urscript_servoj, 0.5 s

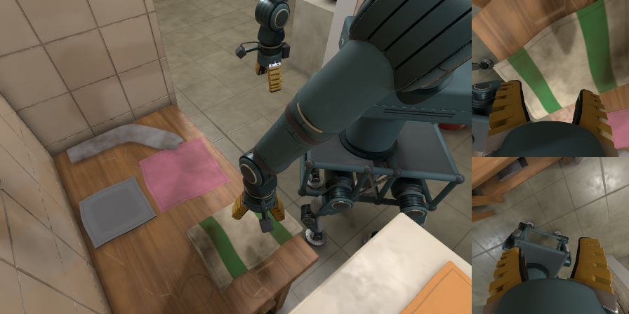R joints -41 56 -17 122 -14 13 15, 399 20 734, 0 0 -100, 48 -88 0, 71. L joints 56 53 16 113 90 -26 -45, 384 418 614, 0 0 -100, 100 10 0, 72. Torso joints 20. Camera 367 764 1231, 12 -64 -76, -99 -16 -3
servoj([-0.7089, 0.9769, -0.3000, 2.1375, -0.2452, 0.2326, 0.2614]) # right
rq_move(48) # right
servoj([0.9725, 0.9184, 0.2851, 1.9641, 1.5698, -0.4586, -0.7912]) # left
rq_move(45) # left
set_torso([0.020])

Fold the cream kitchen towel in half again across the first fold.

servoj([-0.7076, 0.9768, -0.2999, 2.1370, -0.2456, 0.2323, 0.2607]) # right
rq_move(51) # right
servoj([1.1267, 0.9193, 0.4361, 2.1606, 1.0278, -0.6208, 0.2649]) # left
rq_move(50) # left
